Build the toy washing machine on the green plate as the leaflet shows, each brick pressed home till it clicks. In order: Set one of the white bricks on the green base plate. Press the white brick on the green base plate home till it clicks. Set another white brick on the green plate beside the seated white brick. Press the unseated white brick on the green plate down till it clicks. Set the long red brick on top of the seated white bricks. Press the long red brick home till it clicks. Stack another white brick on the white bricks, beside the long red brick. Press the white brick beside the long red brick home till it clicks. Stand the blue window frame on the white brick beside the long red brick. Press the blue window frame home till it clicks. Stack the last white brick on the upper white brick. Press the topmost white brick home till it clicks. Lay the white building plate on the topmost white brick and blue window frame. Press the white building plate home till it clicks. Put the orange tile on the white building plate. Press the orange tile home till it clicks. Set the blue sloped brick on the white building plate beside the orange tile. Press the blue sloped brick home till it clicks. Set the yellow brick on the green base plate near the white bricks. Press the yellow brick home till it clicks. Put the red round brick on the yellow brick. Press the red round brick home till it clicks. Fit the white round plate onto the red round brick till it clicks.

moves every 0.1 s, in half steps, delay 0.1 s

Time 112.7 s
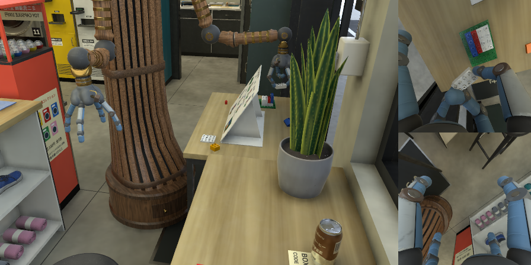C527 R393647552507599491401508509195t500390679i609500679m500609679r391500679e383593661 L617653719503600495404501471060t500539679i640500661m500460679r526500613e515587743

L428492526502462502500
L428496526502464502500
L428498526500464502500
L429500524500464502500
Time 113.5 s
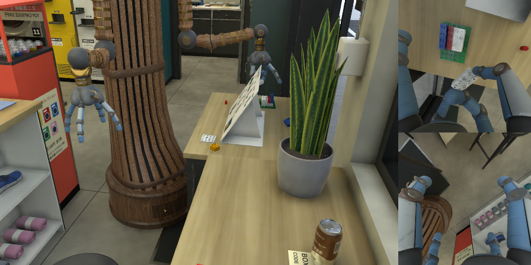C527 R393647552507599491401508509195t500390679i609500679m500609679r391500679e383593661 L587651727505600496436500423060t500539679i640500661m500460679r526500613e482593737

L506500442500464502500
L527504438500464502500
L537510440500464500500
L535516443500466500500
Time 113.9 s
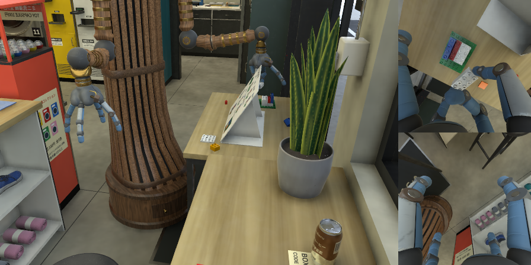C527 R393647552507599491401508509195t500390679i609500679m500609679r391500679e383593661 L589652714505600498461500408060t500539679i640500661m500460679r526500613e483593737

L526526456498468500500
L518532469498472498500
L509532483498482498500
L501524494
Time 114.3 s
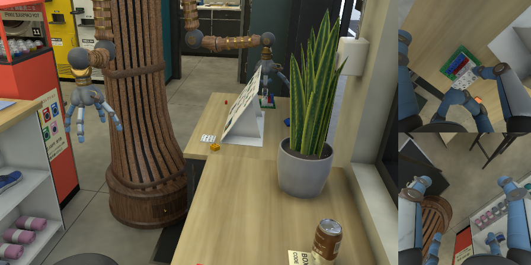C527 R393647552507599491401508509195t500390679i609500679m500609679r391500679e383593661 L595659705505600500483501402060t500539679i640500661m500460679r526500613e492592737

L498512500498498500500
hold
L500500502
hold
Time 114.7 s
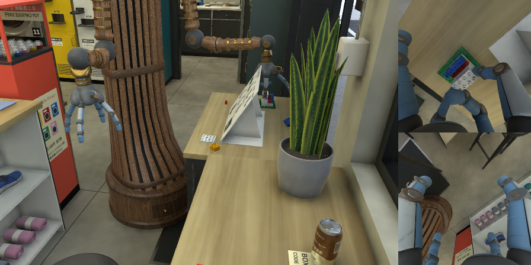C527 R393647552507599491401508509195t500390679i609500679m500609679r391500679e383593661 L595661705505600499485500401060t500539679i640500661m500460679r526500613e492592737

hold
hold
L498502500
L498506498500498500500
L498506498
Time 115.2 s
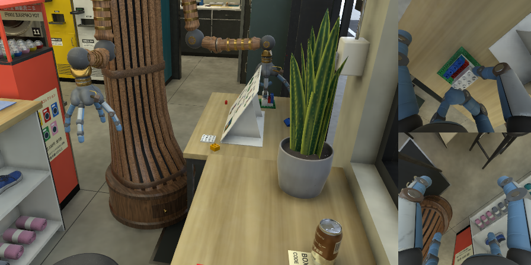C527 R393647552507599491401508509195t500390679i609500679m500609679r391500679e383593661 L595662704505600499485500401060t500539679i640500661m500460679r526500613e492592737

L498504500
L498504502
L500504502
hold
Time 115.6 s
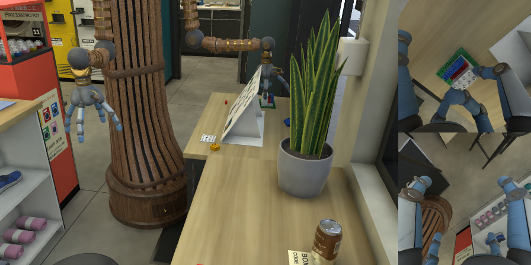C527 R393647552507599491401508509195t500390679i609500679m500609679r391500679e383593661 L595664704505600499485500401060t500539679i640500661m500460679r526500613e492592737

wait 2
Lt500512500m500492500
Lt500512499m500494499
Lt500512499
Lt500504500m500494500
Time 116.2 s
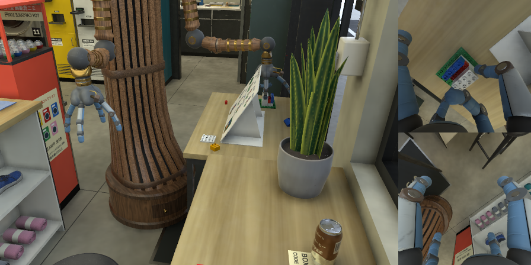C527 R393647552507599491401508509195t500390679i609500679m500609679r391500679e383593661 L595664704505600499485500401072t500548679i640500661m500456678r526500613e492592737

Lt500499501
Lm500497501
hold
hold
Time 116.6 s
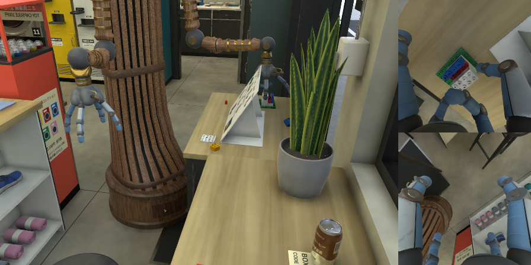C527 R393647552507599491401508509195t500390679i609500679m500609679r391500679e383593661 L595664704505600499485500401080t500550679i640500661m500451678r526500613e492592737

hold
L498482502
L499466506
L503466527
L505478550
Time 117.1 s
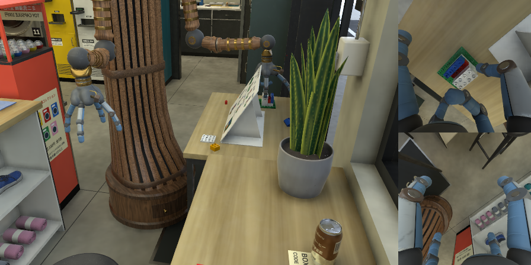C527 R393647552507599491401508509195t500390679i609500679m500609679r391500679e383593661 L595660704505600499485500401080t500550679i640500661m500450679r526500613e492592737

L505492552
L505502541
L505506527
L501510514
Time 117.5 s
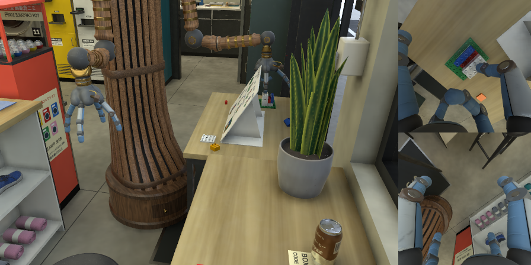C527 R393647552507599491401508509195t500390679i609500679m500609679r391500679e383593661 L596658714505600499485499401080t500550679i640500661m500451679r526500613e491592738

L501514508
L499518508
L499516506t500501500
L499522508t500501500
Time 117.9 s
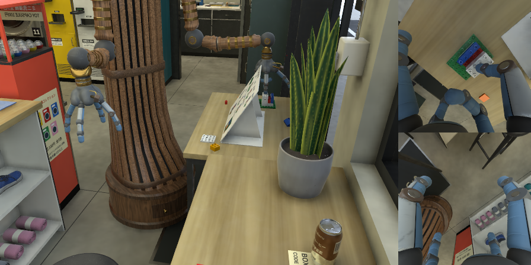C527 R393647552507599491401508509195t500390679i609500679m500609679r391500679e383593661 L597660716505600498485499401079t500549679i640500661m500451679r526500613e491592738

L501528508t500501501
L501528508t500501501
L499526508t500500503
hold
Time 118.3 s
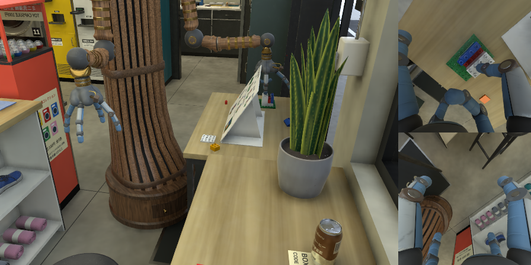C527 R392647552508599491401508509195t500390679i609500679m500609679r391500679e383593661 L597661717505600495485496401081t500550678i640500661m500451679r526500613e492592738

L497512504t500498504
L496500499
L497492495t500497502
L497482495t500498499
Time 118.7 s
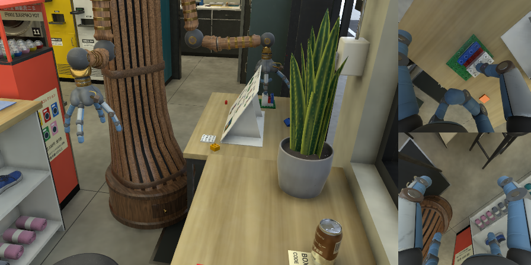C527 R393647552507599491401508509195t500390679i609500679m500609679r391500679e383593661 L597661717504600495485496401080t500549681i640500661m500451679r526500613e492592738

L496472497t500499496
L498470502t500501497
L498480502t500502499
hold
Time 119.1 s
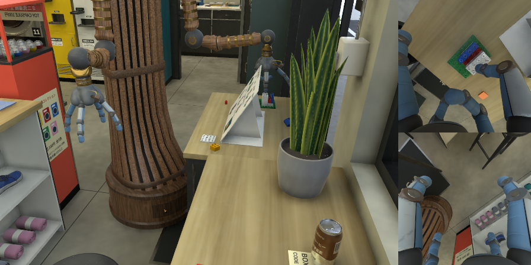C527 R393647552507599491401508509195t500390679i609500679m500609679r391500679e383593661 L597656716505600499485499401078t500548679i640500661m500451679r526500613e491592738

hold
hold
Lt500501500m500499500r500500501
Lt500509503i501500500m500491503r494500519
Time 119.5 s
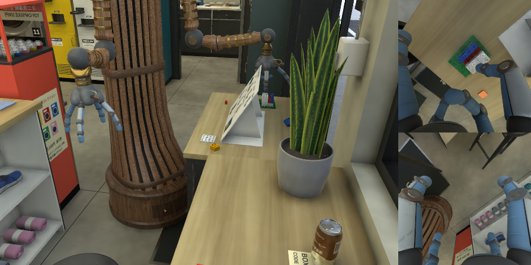C527 R393647552507599491401508509195t500390679i609500679m500609679r391500679e383593661 L597655716505600499485500401079t500549679i640500661m500451679r526500613e491592738

Lt500525505i503500499m500472505r439500567
Lt500547503i501500500m500455503r366500563
Lt500548498i502500499m500455498r348500527
Lt500534495i503500498m500465495r388500489
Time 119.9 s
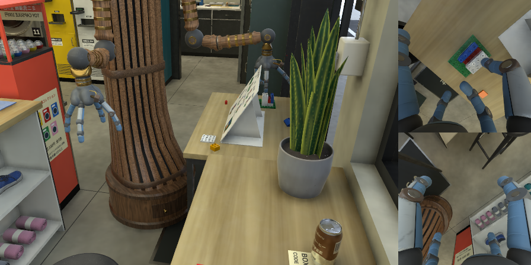C527 R393647552507599491401508509195t500390679i609500679m500609679r391500679e383593661 L597655716505600499485500401130t500575684i643500660m500425684r477500677e491592738

Lt500513496r448500479
Lt500506498
Lr486500489
hold
